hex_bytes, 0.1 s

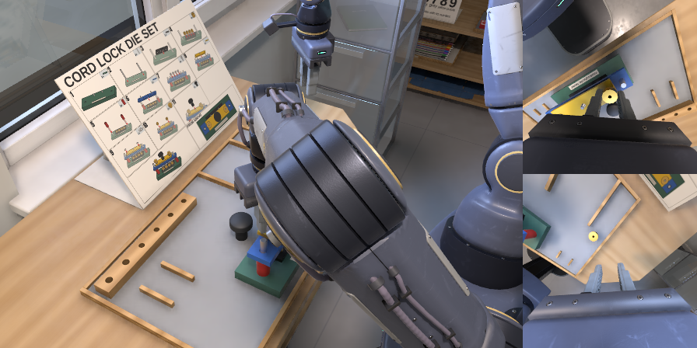R 102 579 930, 0 100 0, -28 0 96, 28. L 18 608 558, 0 100 0, -90 0 -43, 27. Base. Camera 740, 0 67 74, 100 0 0

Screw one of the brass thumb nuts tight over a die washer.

800800800800800800BEE8008008008008008009DD800800800
